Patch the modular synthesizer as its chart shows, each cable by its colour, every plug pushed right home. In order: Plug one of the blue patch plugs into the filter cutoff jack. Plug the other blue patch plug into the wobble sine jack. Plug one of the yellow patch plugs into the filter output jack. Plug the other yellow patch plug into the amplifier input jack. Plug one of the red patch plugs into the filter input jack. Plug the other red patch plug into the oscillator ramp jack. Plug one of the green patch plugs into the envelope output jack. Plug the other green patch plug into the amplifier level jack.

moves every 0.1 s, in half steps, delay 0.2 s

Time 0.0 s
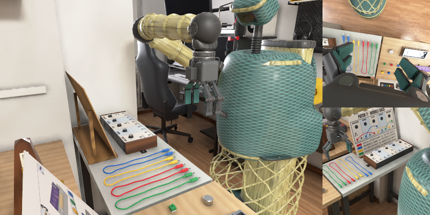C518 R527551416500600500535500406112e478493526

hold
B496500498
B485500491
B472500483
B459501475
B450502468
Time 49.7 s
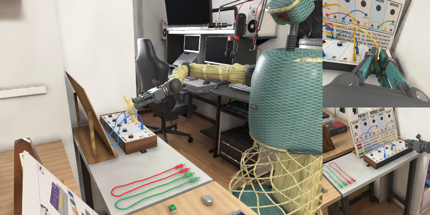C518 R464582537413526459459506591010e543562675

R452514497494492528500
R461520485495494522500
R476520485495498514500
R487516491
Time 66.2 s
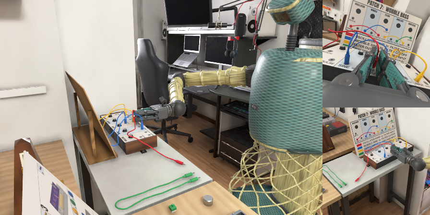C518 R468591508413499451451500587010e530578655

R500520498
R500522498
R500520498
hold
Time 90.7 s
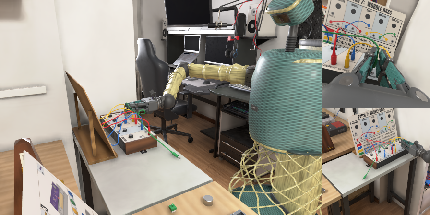C518 R455588531413500451451500587010e540562672

R500510500
R500508500
R502506500
hold
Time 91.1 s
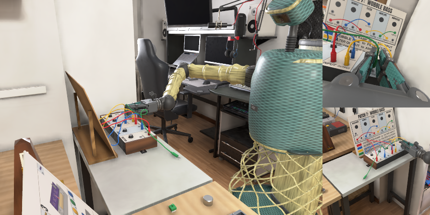C518 R455590531413500451451500587010e540563672

hold
R500502498
hold
hold
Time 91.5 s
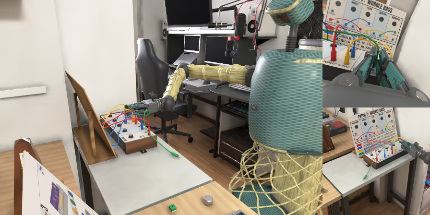C518 R455591531413500451451500587010e540564672

R500506498
R500510498
R500516498
R500518498
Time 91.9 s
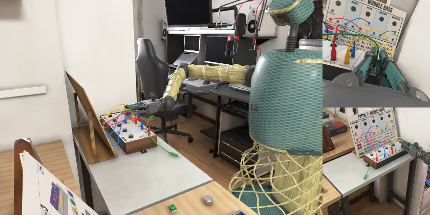C518 R455591531413500451451500587010e540564671

R500520498
R500522498
hold
hold
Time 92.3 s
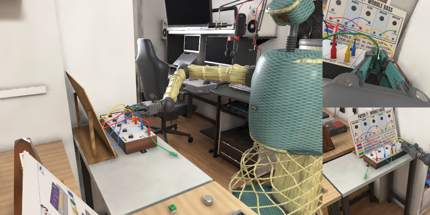C518 R455593531413499451451499587010e540565671

R500506498
R500498498
hold
R500496498
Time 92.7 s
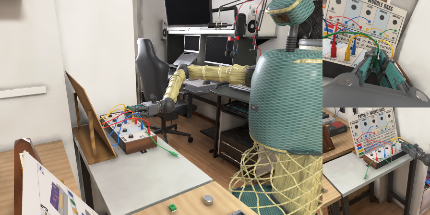C518 R455594531413499451451500587010e540566671

hold
hold
R501498498500500502510
R501498498500500502509
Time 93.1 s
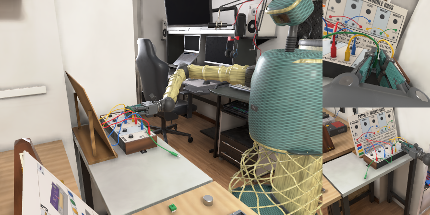C518 R455593531413501451451500587010e540565671

hold
R500500500
hold
hold
R502500500
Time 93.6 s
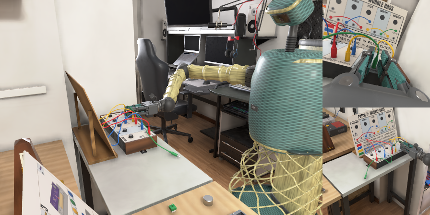C518 R455593531413500451451499587019e540565671

R509496504
R521492509e514504515
R536486512505498497500
R547480509510496491500
R551472498518492488500
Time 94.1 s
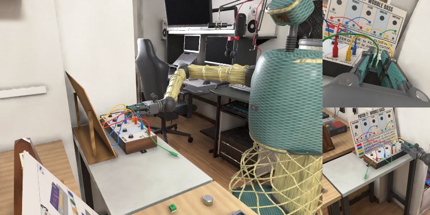C518 R457592532413500451451499587019e541565673

R548468486525490484500
R545468481528488481500
R543472475530488480500
R536478469530488480500
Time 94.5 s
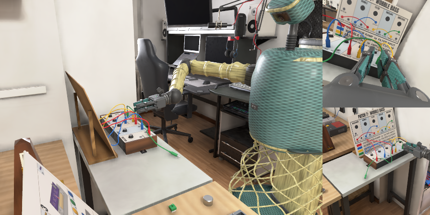C518 R468587533416514448447493584019e544554677

R528486462530488478500
R523494459532486478500
R521496458532486478500
R518496457530488478500
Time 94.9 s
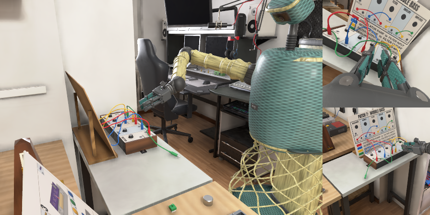C518 R476583526424537446437483576019e543533672

R520498456530488478500
R518498457532488480500
R520496456532488480500
R520496456530488478500
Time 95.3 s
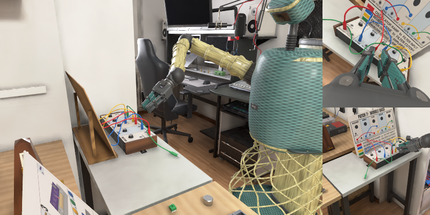C518 R480583517437559450427477565019e541509657

R519498458530488478500e507428408
R519498460532488478500e500450414
R521498458532488478500
R520496456530488480500
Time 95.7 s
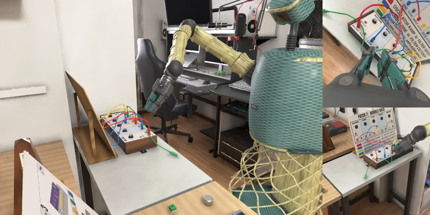C518 R485582508451578461418475552019e542489637

R521502458530488480500
R515502459530486480500
R506506457530486480500
R494512458530488480500
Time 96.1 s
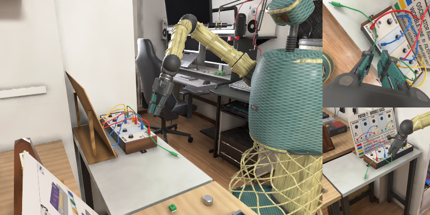C518 R489582499467592477410477538019e539484620

R486518460528490481500
R479522466521490485500
R476524477516494490500
R477520491509498494500
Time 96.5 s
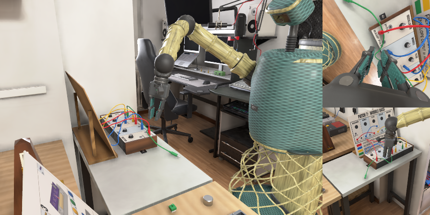C518 R489584490483598496404484524019e532488601

R483512498
R492506502
hold
hold
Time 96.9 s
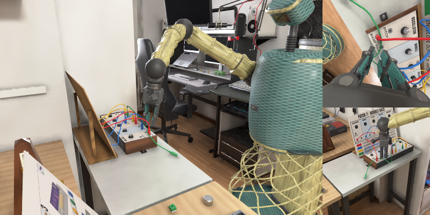C518 R484589487488599503403488521019e529493593

hold
hold
hold
R496508501500498502496
R494518501
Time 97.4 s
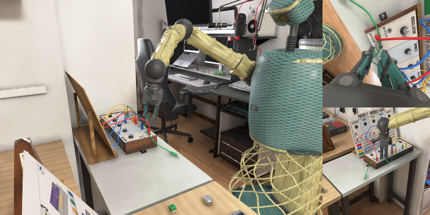C518 R484589487488599503403488521019e529493593

R494528501500500500500
R494528499
R496522499
R498514500
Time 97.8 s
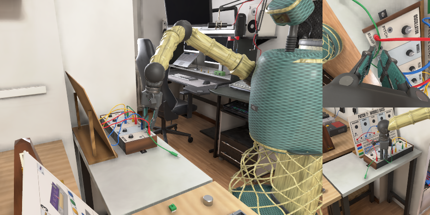C518 R483592487487599503403487520019e528494592

R500508500
R500502500
hold
R500500500500500500485
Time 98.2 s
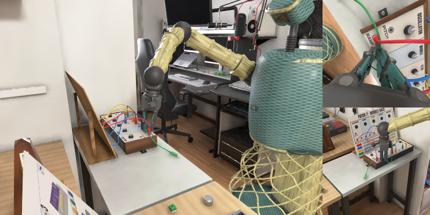C518 R482596487487599503403487520015e527496592

hold
hold
hold
hold
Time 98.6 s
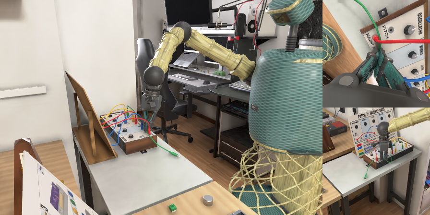C518 R482596487487599503403487520003e527496592

hold
R503498505
R507496511500498500500
R511492520500496500500
R513490528500494500500
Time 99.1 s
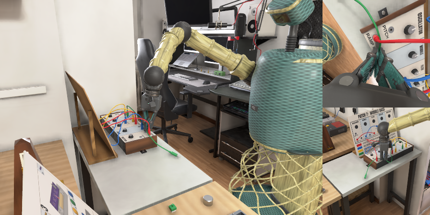C518 R482596488487599503403487520003e527496592

R515488536500492498500
R514490542501492496500
R511492547501494496500
R508494550499492494500
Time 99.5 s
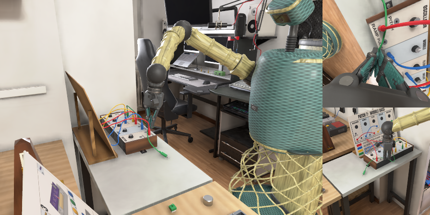C518 R485594494487599502402487516003e528494599

R506494552498492492500
R505496554500494492500
R502496553501494494500
R500496551501494496500
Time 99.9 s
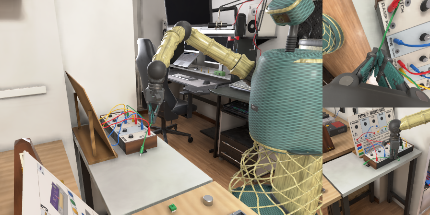C518 R487592505491600501401491510003e530495611

R498498552501494496500
R494498553501496496500
R492498553501498496500
R495498555501498496500
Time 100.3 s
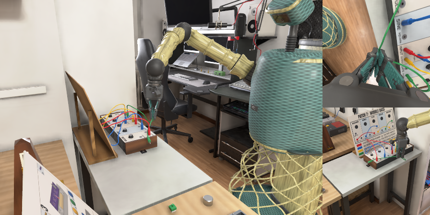C518 R487592516495600500400495505003e531496622

R494498553501498496500
R494498551499496496500
R493498549
R495498547501498498500
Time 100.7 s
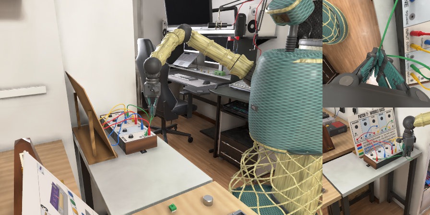C518 R485591528498600501400498504003e534498632

R496496534501498498500
R496498519
R498500509
hold
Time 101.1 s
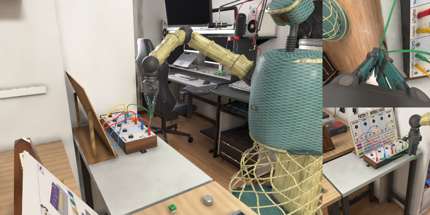C518 R483591538500600500400500501003e537500640

hold
hold
R501490496498498499500
R500480490494494499500
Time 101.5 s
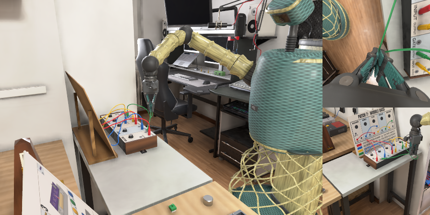C518 R483591539500600501400500501003e537500641

R496464482490488500500
R495448472485482499500
R496436464481478496500
R494430458479474497500
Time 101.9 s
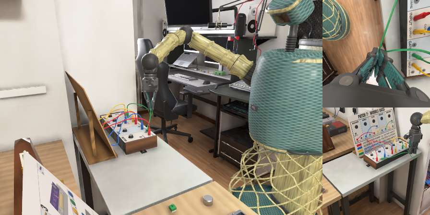C518 R483587537500600496400500496003e537501642

R495432454478470495500
R496436450480470494500
R498444447482472494500
R501450444482472494500
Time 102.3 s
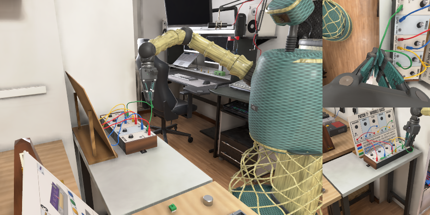C518 R482572528505598482403501477003e537502643

R506464441485478495500
R513476435489484496500
R522490427
R526502420498496500500
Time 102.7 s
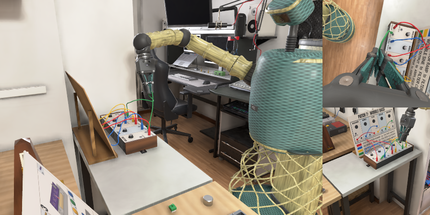C518 R482561516514595472409501458003e533505638

R530506419
R530508421498500500500
R526508430
R521508443
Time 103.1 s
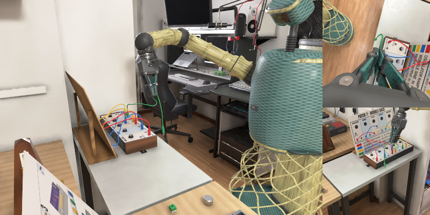C518 R487561502516594471411500454003e529504626

R513504462
R509502477
R504500491
hold
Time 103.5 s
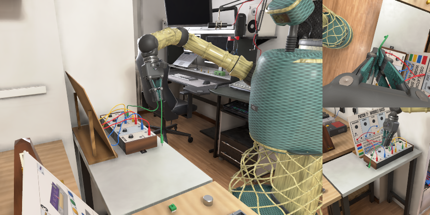C518 R492562487516594470411500454003e527503617

hold
hold
hold
hold
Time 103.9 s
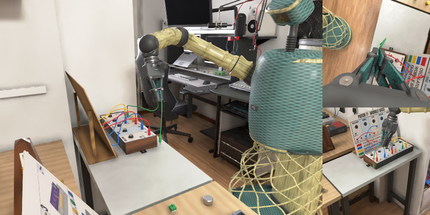C518 R493562486516594470411500454003e526503616

hold
hold
hold
hold
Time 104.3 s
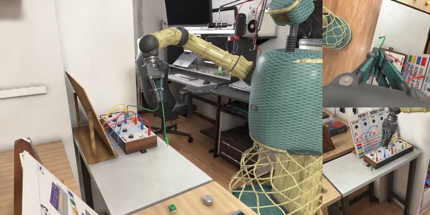C518 R493562486516594470411500454003e526503616

R501500498
hold
hold
R500500500
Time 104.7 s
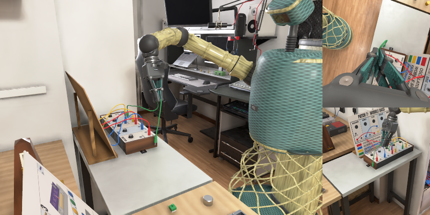C518 R493562486516594470411500454003e526503616

hold
hold
hold
hold
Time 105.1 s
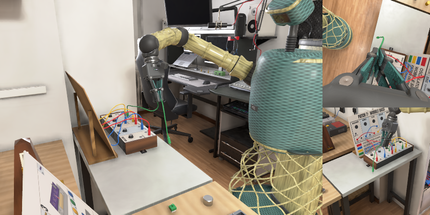C518 R493562486516594470411500454003e526503616

hold
hold
hold
hold
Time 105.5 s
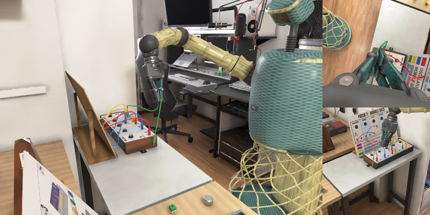C518 R493562486516594470411500454003e526503616

hold
hold
hold
hold
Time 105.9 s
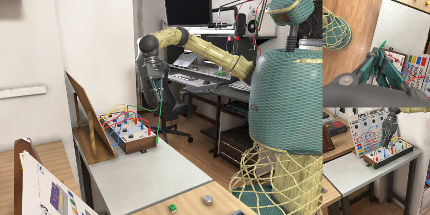C518 R493562486516594470411500454003e526503616

hold
hold
hold
hold
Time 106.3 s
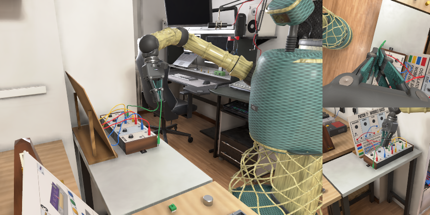C518 R493562486516594470411500454003e526503616

hold
hold
hold
hold
